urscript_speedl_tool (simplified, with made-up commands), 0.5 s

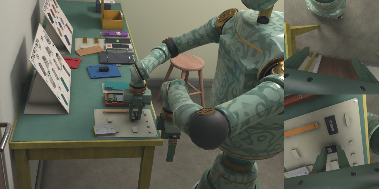R 45 829 1221, 0 100 0, 100 0 10, 25. L 150 740 926, 0 100 -1, 10 -1 -99, 110. Base. Camera 859, 5 51 86, 100 -9 0

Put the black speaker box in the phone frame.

right: speedl(in_tool([0.152, 0.022, -0.045, -0.14, 0.05, -0.03]), a=5)
right: rq_move(201)
left: speedl(in_tool([0.000, 0.000, 0.000, 0.00, 0.00, 0.00]), a=5)
left: rq_move(0)
set_base([0.000, 0.000, 0.000])
